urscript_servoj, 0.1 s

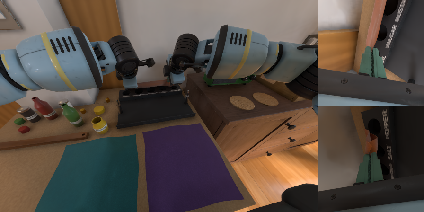R joints 142 33 -98 92 -113 70 -26, 703 -160 107, 63 1 -77, -77 -1 -63, 2. L joints 141 11 -97 79 67 -74 -18, 702 18 108, 63 0 -77, -77 1 -63, 2. Torso joints 222. Base. Head -11 43. Camera 251 -16 366, 72 -15 -68, -20 -98 0
servoj([2.4795, 0.5733, -1.7124, 1.6063, -1.9717, 1.2136, -0.4488]) # right
rq_move(251) # right
servoj([2.4688, 0.1965, -1.6989, 1.3737, 1.1641, -1.2880, -0.3124]) # left
rq_move(251) # left
set_torso([0.222])
set_base([0.000, 0.000, 0.0000])
set_head([-0.2001, 0.7470])

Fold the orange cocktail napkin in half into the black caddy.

servoj([2.4781, 0.5943, -1.7105, 1.6606, -1.9527, 1.2439, -0.4285]) # right
rq_move(255) # right
servoj([2.4648, 0.2138, -1.6894, 1.4301, 1.1835, -1.3193, -0.2858]) # left
rq_move(255) # left
